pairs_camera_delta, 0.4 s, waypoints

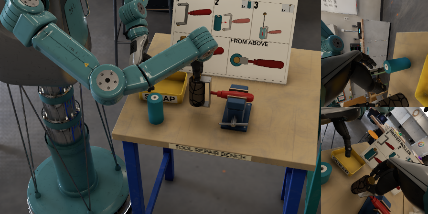R 115 -103 1657, 6 73 68, 7 -68 73, 26, tips 16 27 124, 25 68 125, 5 67 125. L -17 -86 1674, 65 72 25, 46 -63 63, 66, tips 15 -7 125, 21 -87 126, 4 -88 125. Base. Camera 1245, -5 -72 -69

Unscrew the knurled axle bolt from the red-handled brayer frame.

R: position x=+0 y=-1 z=+0 rotation rx=+3.0 ry=+36.5 rz=+34.7 grip=+8 thumb thumb_x=+0 thumb_y=-4 thumb_z=+0 index index_x=-1 index_y=+3 index_z=+0 middle middle_x=+0 middle_y=+5 middle_z=+0 | L: position x=+0 y=+0 z=+0 grip=+1 thumb thumb_x=+0 thumb_y=+0 thumb_z=+0 index index_x=+0 index_y=+0 index_z=+0 middle middle_x=+0 middle_y=-1 middle_z=+0 | base forward=+0 left=+0 turn_left=+0.0
